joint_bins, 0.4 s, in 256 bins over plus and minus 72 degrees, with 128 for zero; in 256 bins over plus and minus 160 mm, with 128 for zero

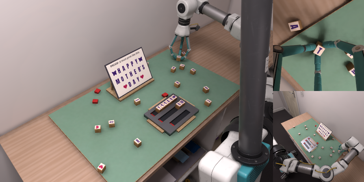R joints 133 58 -114 57 -78 96 58, 673 -507 37, 1 0 -100, -48 88 0, 19, tips 0 -13 198, 16 7 199, -16 7 199. Torso joints 153. Base. Camera 17 447 780, 54 -52 -66, -69 -72 0

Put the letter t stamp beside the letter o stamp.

134 130 130 138 127 135 116 6 128 128 128 128 128 128 128 128 128 128 128 128 128
